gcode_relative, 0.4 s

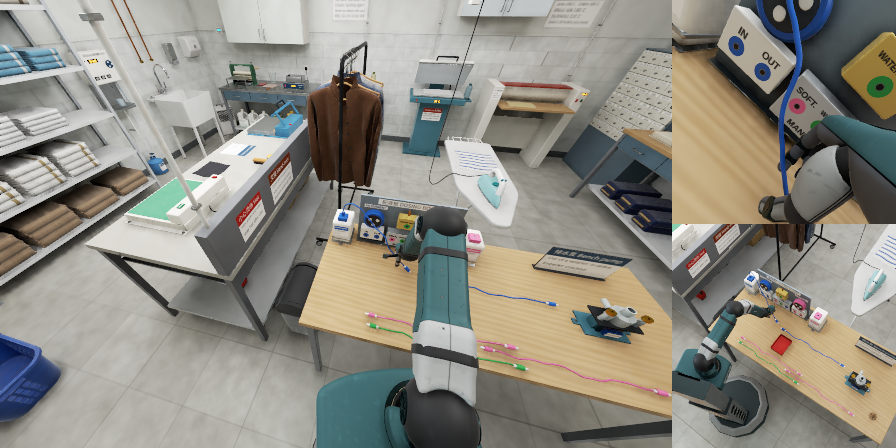R 656 -169 861, 0 0 -100, 96 -29 0, 20, tips 15 22 124, 15 71 125, 6 43 74. Base. Camera 22 167 1726, 72 -5 -69, -7 -100 0

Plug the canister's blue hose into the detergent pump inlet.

G91 G1 X-4.6 Y-11.2 Z1.9 A1.4 B-0.5 C-3.6 S19.5
M100 (thumb) 1.0 0.9 0.0
